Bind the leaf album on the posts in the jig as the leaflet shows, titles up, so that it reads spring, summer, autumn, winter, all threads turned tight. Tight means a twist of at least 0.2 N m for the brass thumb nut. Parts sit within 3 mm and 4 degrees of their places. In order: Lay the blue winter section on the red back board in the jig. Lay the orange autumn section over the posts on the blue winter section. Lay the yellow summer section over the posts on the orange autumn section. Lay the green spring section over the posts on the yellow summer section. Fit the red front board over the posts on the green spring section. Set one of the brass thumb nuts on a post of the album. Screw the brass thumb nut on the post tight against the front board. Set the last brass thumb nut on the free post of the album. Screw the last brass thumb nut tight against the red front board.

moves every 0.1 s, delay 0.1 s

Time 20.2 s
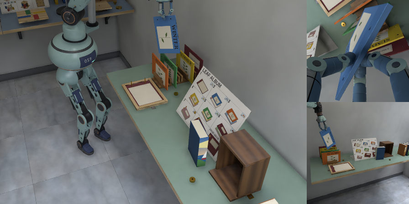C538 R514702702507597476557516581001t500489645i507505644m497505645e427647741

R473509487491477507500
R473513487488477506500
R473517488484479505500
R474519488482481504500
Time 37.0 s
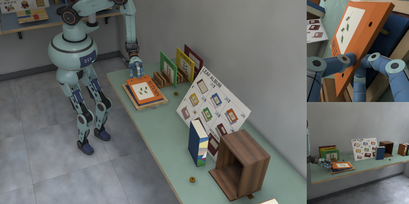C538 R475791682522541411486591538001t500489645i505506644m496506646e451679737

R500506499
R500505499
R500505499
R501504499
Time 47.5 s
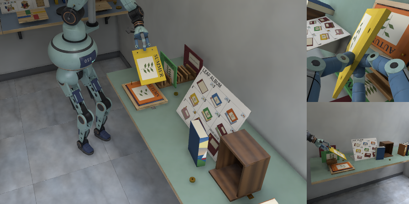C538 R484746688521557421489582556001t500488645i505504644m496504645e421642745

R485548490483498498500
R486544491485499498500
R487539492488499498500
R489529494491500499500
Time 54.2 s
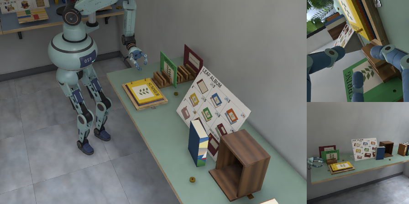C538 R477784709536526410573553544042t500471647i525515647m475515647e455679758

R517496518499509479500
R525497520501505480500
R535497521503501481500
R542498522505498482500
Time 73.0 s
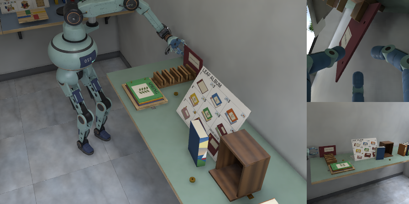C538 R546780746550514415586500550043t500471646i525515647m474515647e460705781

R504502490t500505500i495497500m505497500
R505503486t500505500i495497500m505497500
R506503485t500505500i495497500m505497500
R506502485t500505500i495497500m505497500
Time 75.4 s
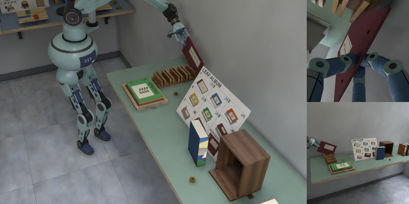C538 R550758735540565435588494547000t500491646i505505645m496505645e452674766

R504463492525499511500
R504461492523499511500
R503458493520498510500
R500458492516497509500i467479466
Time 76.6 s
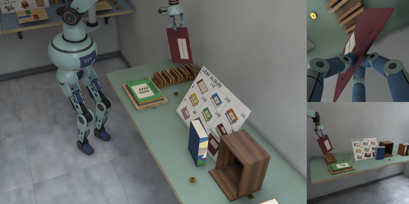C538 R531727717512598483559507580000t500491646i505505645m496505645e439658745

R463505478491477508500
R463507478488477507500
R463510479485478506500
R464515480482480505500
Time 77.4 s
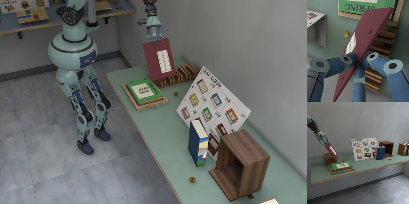C538 R499740698514583446500554584000t500491646i505505645m496505645e419640745

R470539483474491501500
R471540483474493500500
R471542483473494499500
R473541484474496498500
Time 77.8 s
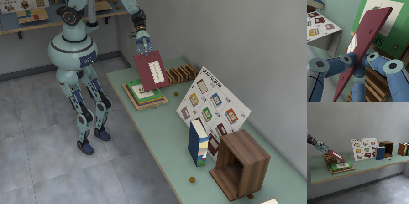C538 R485756689521558422488581557000t500491646i505505645m496505645e424644745

R476538485476497497500
R478534486479498497500
R483525490485499497500
R488516494491500498500
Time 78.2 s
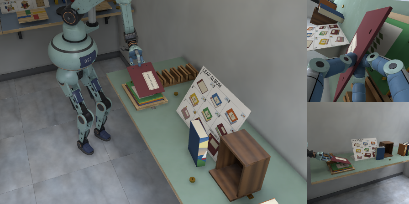C538 R475771683527530408489595528000t500491646i505505645m496505645e443664740

R494507497495500499500
hold
hold
hold
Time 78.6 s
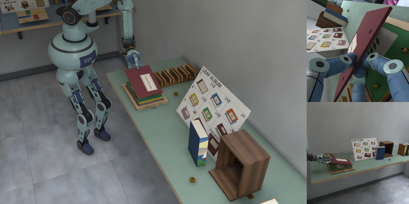C538 R473774682527524407490597522000t500491646i505505645m496505645e448672738

R499501502
R498503504500500500500
R497507507502500500500
R496510508503500500500
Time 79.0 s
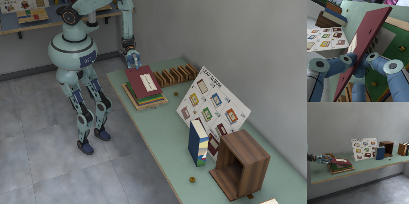C538 R472775683527525407490597523000t500491646i505505645m496505645e448672739

R497513506504500501500
R499516504505500502500
R500518502506500502500
R500518500507500503500
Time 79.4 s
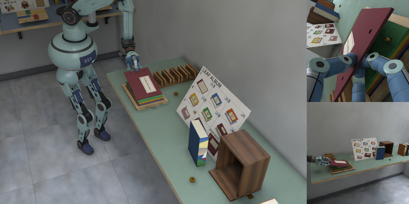C538 R471782685527532409489595530000t500491646i505505645m496505645e450674740

R500517500507500503500
R500516500506500503500
R500512500504500502500
R500507500503500501500
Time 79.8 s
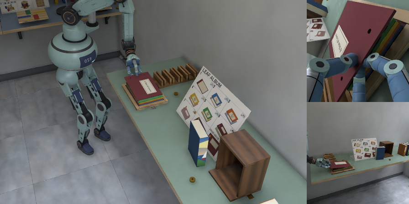C538 R471789686525540412485591538000t500492645i505506645m495506646e450676738

R500503500
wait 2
Rt500525482i470479470m530480470
Rt500510492i486488486m514489486
Rt500492500i507500498m493501498
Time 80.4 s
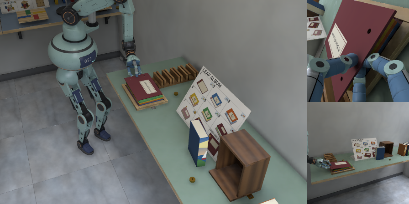C538 R471790686525542413485591539000t500492645i505506646m495506646e451677738

Rt500485502i515505501m485505501
Rt500485503
Ri512506503m489505502
Rt500497501m496502501
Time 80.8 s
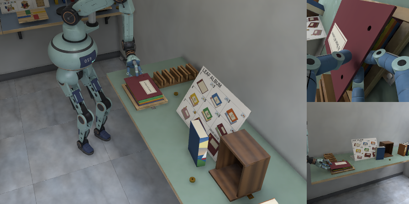C538 R471790686525542413485591539023t500479646i516510646m484509646e450677738

Rt500501500i502501500
Ri499499500
R499500502
R497500506500499500500
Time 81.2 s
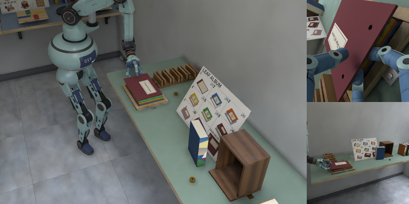C538 R471790686525542413485591539031t500477647i521512647m480511647e450677738

R495500511
R494497511500496499500
R495493509500492497500
R496492505500492497500
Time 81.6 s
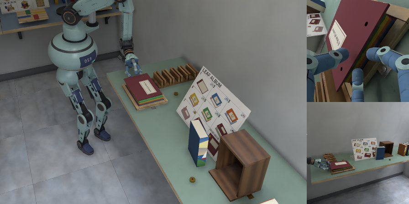C538 R469789690529542414484591539030t500477647i520511647m480511647e451676740

R498494500499495498500
R500496498
R501498499
hold
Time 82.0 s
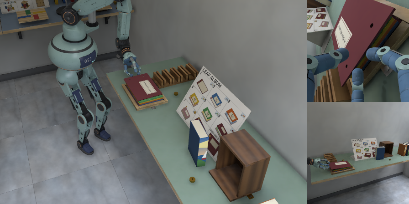C538 R468787690536540416484591537030t500477647i520511647m480511647e449674738

hold
hold
R499501498
R499501496
R500501495
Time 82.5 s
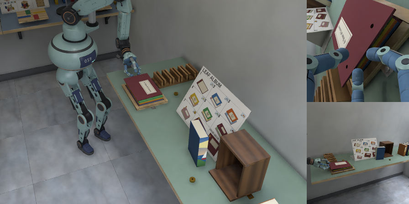C538 R468787690536540416484591537030t500477647i520511647m480511647e449674738

R501501494
R503501493
R505500494
R504500495
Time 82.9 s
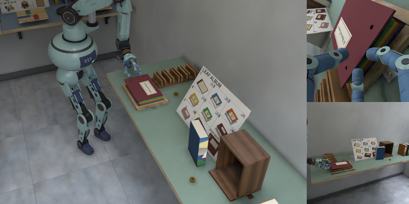C538 R469787687536540416484591537030t500477647i520511647m480511647e449675736

R503500496
R502503497
R501505499
R500505499
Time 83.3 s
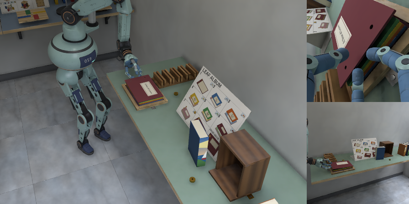C538 R470788686536540416484591537030t500477647i520511647m480511647e449675735

R500504499
hold
R500501500
hold
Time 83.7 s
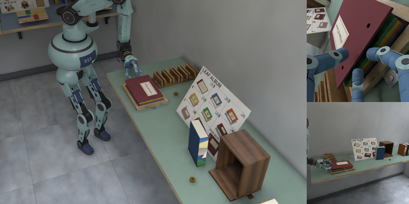C538 R471790685536540416484591537030t500477647i520511647m480511647e449677734

hold
R499500501505500502500
R499499501510500504500
R500499499517500507500
R501499498522500510500
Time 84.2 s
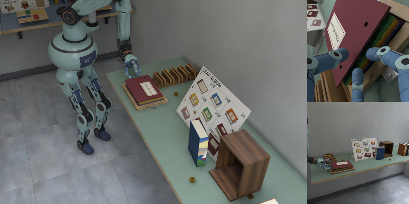C538 R470790686535547419481588543030t500477647i520511647m480511647e447673734

R502498498521500509500
R502499498517500507500
R501500499509499504500
R500499500503499501500
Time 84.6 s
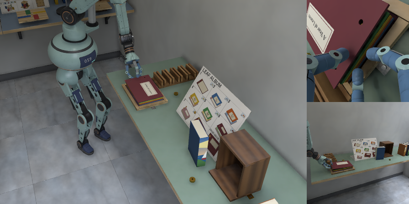C538 R471790686527572436471569566030t500477647i520511647m480511647e436659731

R500500500501500500500
hold
hold
R500502500
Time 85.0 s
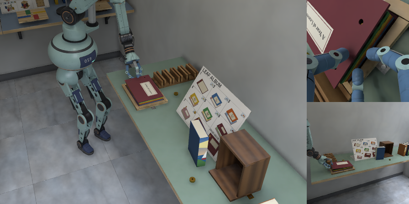C538 R471790685526574439470567568030t500477647i520511647m480511647e435658730

R500505501
hold
R501501502
R501500502
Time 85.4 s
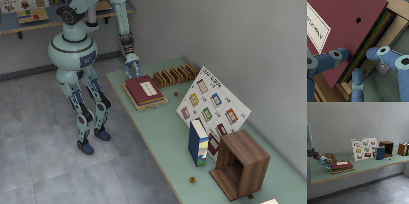C538 R471791686526574439471567568030t500477647i520511647m480511647e436659730

R501500502
R501500502
R501500502
R501500501
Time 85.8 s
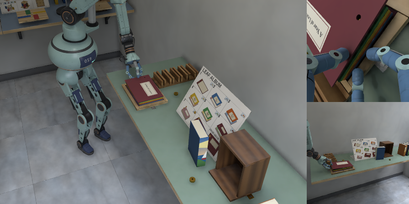C538 R471791687526574439471567568030t500477647i520511647m480511647e436659731

hold
hold
R500501500
R500502500
R501501501t500500499
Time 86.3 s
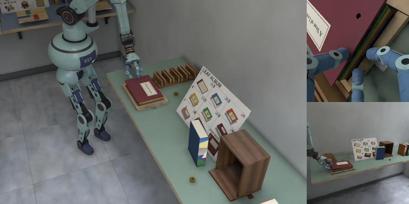C538 R471791687526574439471567568030t500477647i520511647m480511647e436660731

R501501502
R501501502t500501499
R501500502
R501500502t500502500
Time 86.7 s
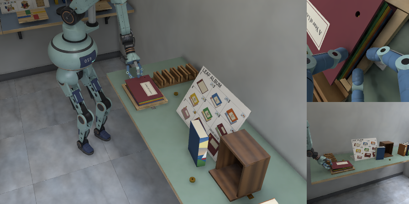C538 R472792688526574439471567568031t500476646i520511647m480511647e437660731

R501500502t500502500
Rt500502500
Rt500503500
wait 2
R503500501t500497499i505503500m495503500
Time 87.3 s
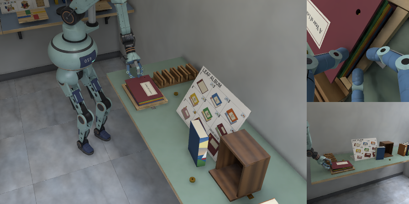C538 R472791688527574438471567568030t500477647i520511647m480511647e437660732

R507499501t500493499i507504500m493504500
R514500500t500491499
R520501499t500495500
R518502500
